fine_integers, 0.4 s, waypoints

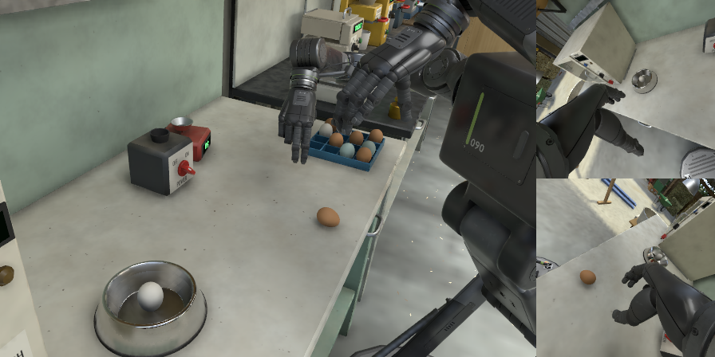R 343 -269 152, -2 2 -100, 51 86 1, 56, tips 15 11 125, 24 82 125, 6 83 125, -10 40 66, -21 39 60. L 379 23 362, 0 0 -100, -100 0 0, 96, tips 15 12 123, 21 -106 124, 4 -106 125, -13 -107 122, -28 -104 102. Camera 759 549 613, -33 -79 -51, -94 34 8
34258,-26903,15218,-8288,-30053,-190,5642,1533,1123,12462,2384,8248,12499,594,8282,12519,-1001,3976,6599,-2103,3874,5954,37863,2304,36199,-22202,22192,65,9600,1503,1197,12309,2112,-10564,12424,397,-10618,12530,-1256,-10691,12154,-2816,-10436,10222

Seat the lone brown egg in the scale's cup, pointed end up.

32110,-20373,9328,-10219,-24923,-2466,6151,1534,850,12461,2383,8508,12500,594,8446,12520,-1008,3965,6592,-2129,3928,5926,37877,2348,36184,-22206,22187,60,9600,1501,1196,12309,2112,-10564,12424,397,-10617,12530,-1257,-10691,12154,-2817,-10436,10223
